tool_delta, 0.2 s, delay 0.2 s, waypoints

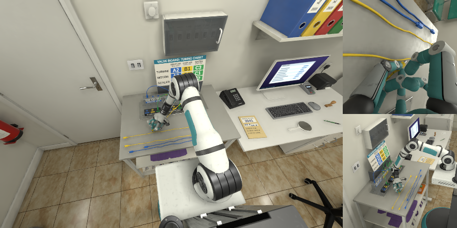R -134 867 485, -48 71 -51, -84 -22 49, 14, tips 0 -3 144, 26 -8 108, 16 21 108, -5 15 146, 20 7 93. Base. Camera 1731, 0 81 59, 100 0 0

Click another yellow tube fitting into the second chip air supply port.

R515507478501493493497t500513490i500500500m500500500r506482489l500500501 B500500500
